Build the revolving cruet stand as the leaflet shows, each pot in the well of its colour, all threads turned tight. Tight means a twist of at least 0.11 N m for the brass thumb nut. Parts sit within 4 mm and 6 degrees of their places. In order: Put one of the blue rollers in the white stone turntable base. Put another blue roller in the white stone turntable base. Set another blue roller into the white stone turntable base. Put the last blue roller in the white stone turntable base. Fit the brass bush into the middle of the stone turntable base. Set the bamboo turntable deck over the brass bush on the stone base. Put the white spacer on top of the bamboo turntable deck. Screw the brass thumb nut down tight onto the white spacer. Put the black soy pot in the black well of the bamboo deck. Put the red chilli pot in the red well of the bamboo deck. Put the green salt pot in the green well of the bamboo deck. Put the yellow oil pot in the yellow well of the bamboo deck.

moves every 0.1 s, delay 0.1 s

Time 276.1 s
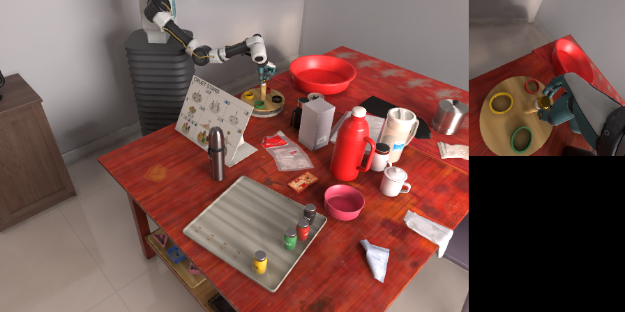C539 R542740703500600500547500588036t515522624i523572626m507572625r490540566l479539559e459707709

R498497501500473500500
hold
hold
R498498501499500500500
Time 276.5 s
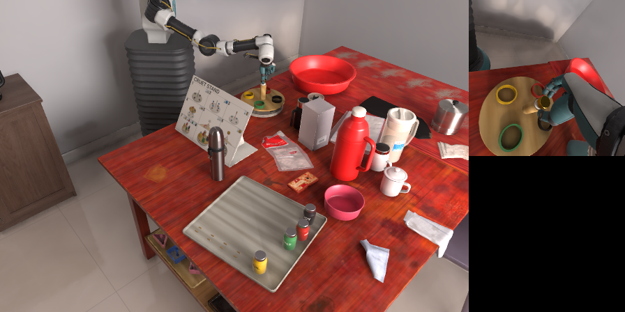C539 R542740703500600500518500598036t515522624i523572626m507572625r490540566l479539559e469694711

hold
hold
Rt500505500i500494500m500495500
hold
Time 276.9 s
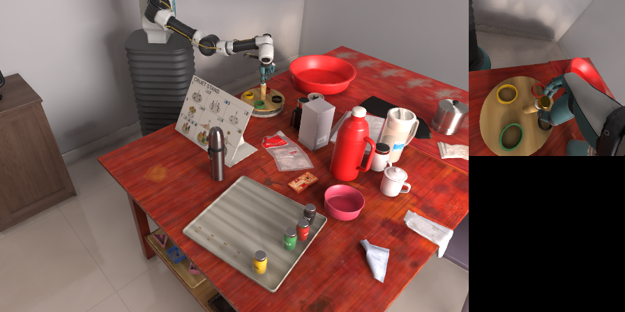C539 R542740703500600499518501598035t515522624i523572626m507572625r490540566l479539559e469694712

Rt500505500i500494500m500495500
R499498501500502500500t500502500i500494500m500495500
R499498501500512500500t500499500i500499500
R498498501500524500500m500495500
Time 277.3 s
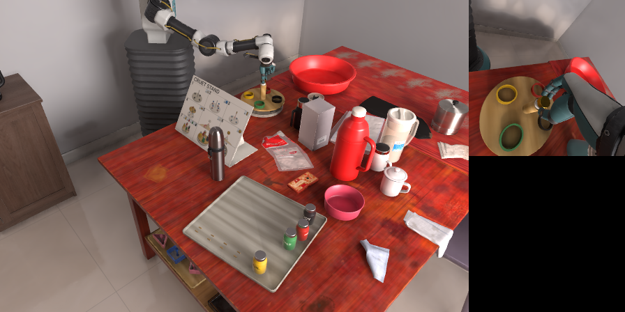C539 R542740703500600500520500598026t515525625i524566626m507566625r490540566l479539559e469694712

R498498500500532499500t501506499i500496499m500500499
R498498500500540499500t501510498i499493499m500498499r500500498l500500498
R498499500500549500500t501514497i499492498m499495498r500500497l501500497
R499499502500555500500t501511498r500500497
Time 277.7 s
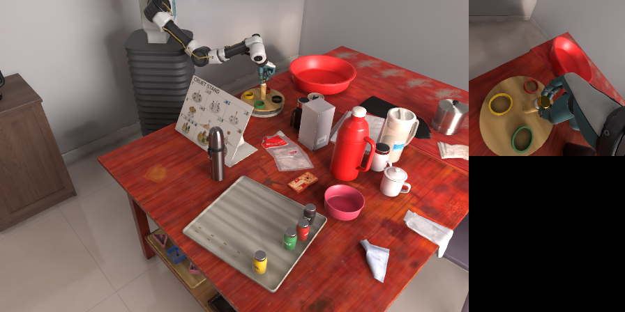C539 R542740703500600499562500578024t514527624i524566626m507566625r490540565l478539558e458709709

R499499502500558500500t502511497i499491497r500500497l501501497
R499498502500559499500r500500497
R499498501500559499500m500495498r500500497l500500498
R499499501500560500500r500500497l500500498
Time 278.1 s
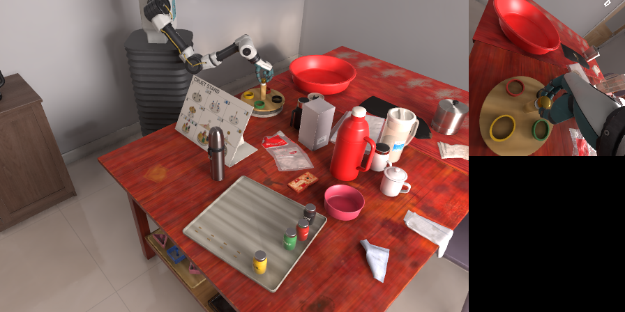C539 R541740703500600500599500511023t514527624i525565626m506565625r490540561l479540555e448722716

R500499502500560500500
R500498502499560501500r500501497l500501498
R500498502499559501500
R500498502499559501500
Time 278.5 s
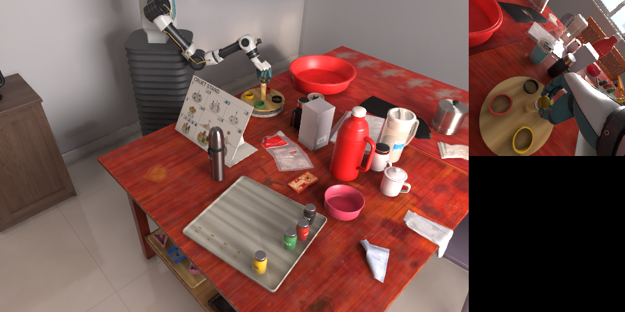C539 R541740703500600500577500436023t514526624i525564625m506564625r490541558l479541553e450725734

R500498502499559500500i498493498r499501499l500501499
R500498502499558500500
R500498502500555501500
R500498502500549501500t504512497r500501499
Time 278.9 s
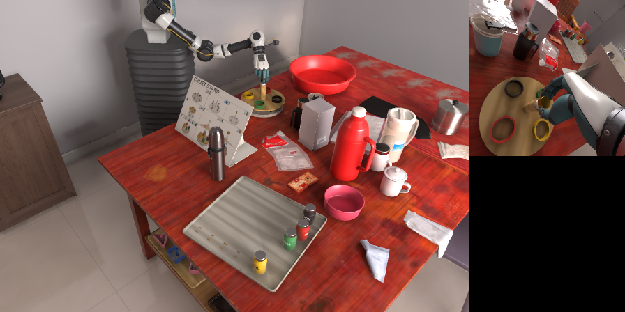C539 R541740703501600500509499400023t513526624i524564625m506564625r490542557l478542551e460715742

R500498502500541501500
R500498502500535500500
R499498501500527500500
hold
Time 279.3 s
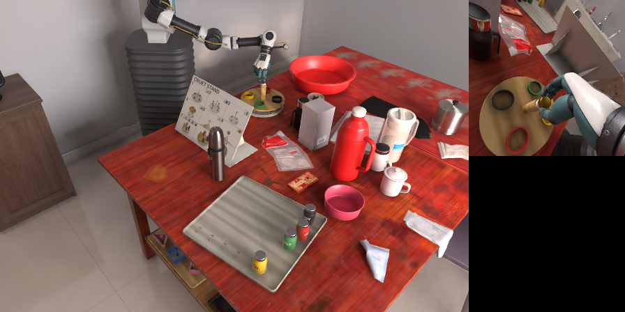C539 R541740703501600499453500412023t513527624i524564625m506565625r490542556l478542551e474695741

R499497501501505501500
Rt506512497r500501500
hold
Rt504509499i499494499m500496499
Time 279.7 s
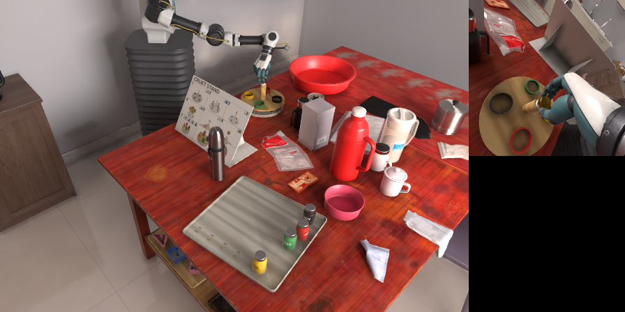C539 R541740703500600499449500414023t513527624i524564625m506565625r490543556l478542551e475692741

Rt501503500i500498500m500499500
R500498502500497500500t499499500i500501500m500501500r500499500
R500498502500487500500t499497500i500503500m500503500
R499498502500476501500t500495500i500505500m500505500
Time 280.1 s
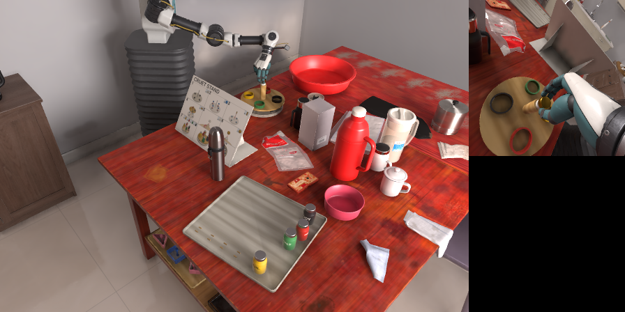C539 R542740703501600499451500413026t513525624i524565626m506566625r490542556l478542551e475693741

R498498502500468501500
R498498502500460501500t500499500i500504500m500503500r500500501l500500501
R498498501500453500500t501500500r500499502l501498503
R498498501500446500500r500499506l500499503
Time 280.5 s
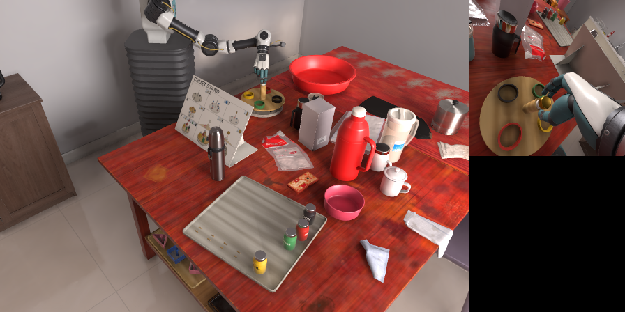C539 R542740703500600500495500400034t513521624i524571626m506571625r490542557l478542552e467707742

R498497500500443500500t502500500r500499504l500498505
R499498500500442500500l500499504
R499498500500442500500r500500502l500500503
R500498501500441500500l501500502
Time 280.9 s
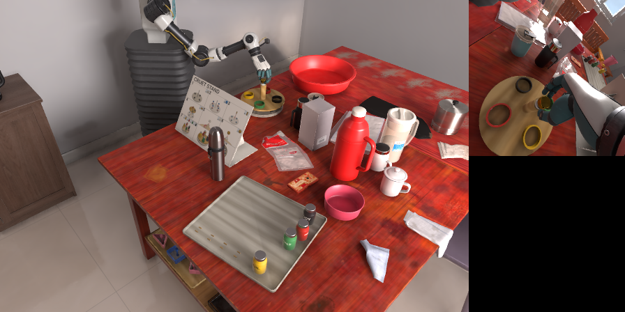C539 R541740703500600500573500432035t515522624i524571626m506571625r490541562l478540557e452724737

R500497501500441500500r500500502
R499497501500440500500r500500502
R499497501500440500500r500500502l500500501
R499498501501440500500r500500502
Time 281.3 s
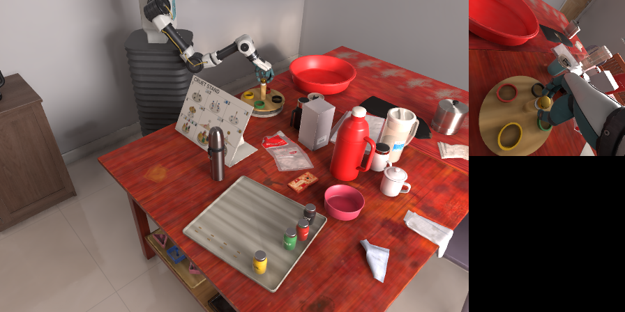C539 R541740703500600499600500495035t515522624i524571626m506571625r490541564l479539559e448725725

R500498501501441500500
R499498501501441500500
R499497501501443501500
R499497501501449501500
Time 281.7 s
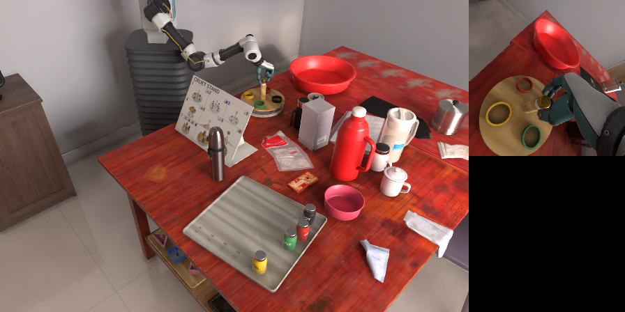C539 R541740703500600499573501568035t515522624i524571626m506571625r490541566l479539559e452716711

R499496501501458500500
R499497501500465500500
R498497501500474500500
R498497502500485500500
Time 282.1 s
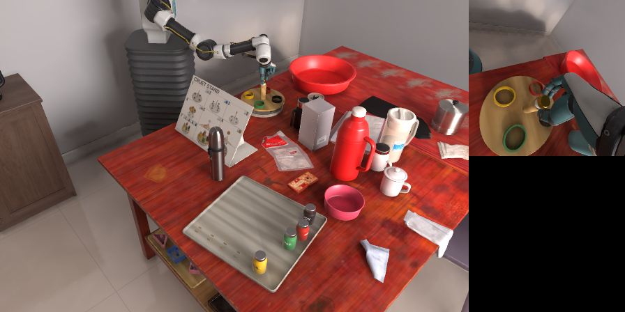C539 R542740703500600499526501596035t515522624i524571626m506571625r490541566l479539559e465700710

hold
hold
hold
hold
Rt500505500i500493500m501496500
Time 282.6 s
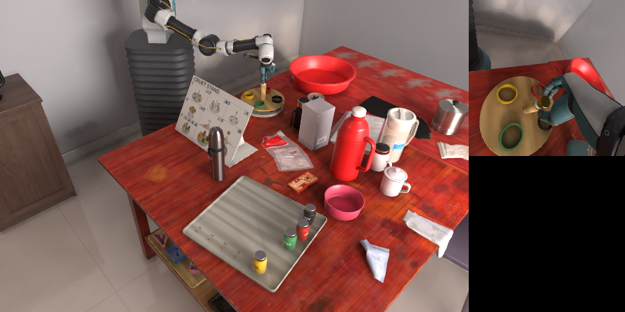C539 R542740703500600500518500598035t515522624i524571626m506571625r490541566l479539559e469694712

Rm501495500
Rt500505500i500493499m500495500
R499498501500502500500t500504500i500498499m500495500
R499499501500512500500t500499500m500495500
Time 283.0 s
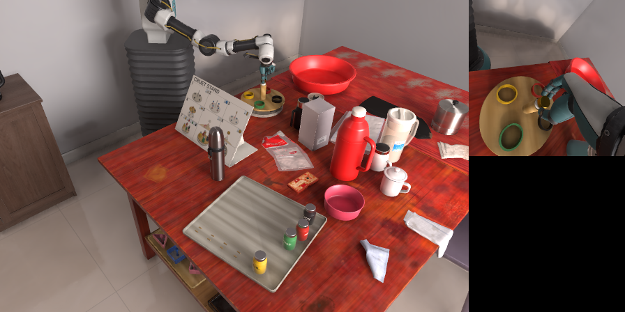C539 R542740703500600500518500598026t515525625i524566626m506566625r490541566l479539559e469694712

R498499500500523500500t500501500i499498500m500499500
R497499501500530500500t500506499i499496499m500499499
R498498501500539500500t501511498i499494499m500497498r500500497l500500498
R499498501499548499500t502513496i499493498m499494497l501500497
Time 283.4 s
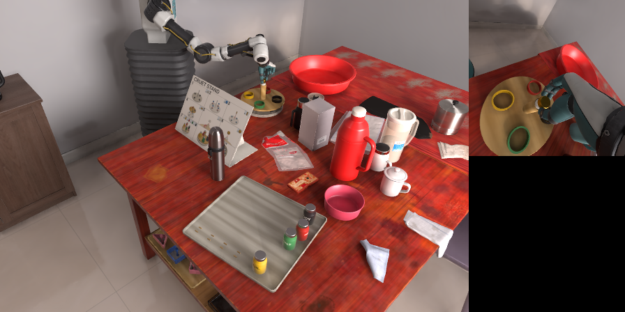C539 R541740703500600500548500588025t514526625i524565625m507566626r490541566l479539559e462704710

R499498501500555499500t502512497r500500497
R499498501500557499500t502512497i499492498m500493498r500500497l501501498
R500498501500559500500m500494498l500500498
R500498502500560500500r500500497l500500498
